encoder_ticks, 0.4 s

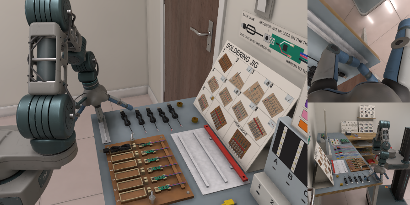R joints 4 -89 28 118 9 31 -21, 301 336 799, 13 3 -99, -20 98 0, 0, tips 0 -9 127, 124 0 139, 0 9 127, -124 0 138. Torso joints 551. Base. Camera 454 -601 1459, 5 84 -53, 100 -7 -2
2097,1030,2370,3394,2148,2399,1808,0,0,-9,127,124,0,139,0,9,127,-124,0,138,551,0,0,2048

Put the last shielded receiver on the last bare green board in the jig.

2096,1030,2341,3395,2151,2427,1803,0,0,-7,126,114,0,146,0,6,125,-114,0,146,551,0,0,2048
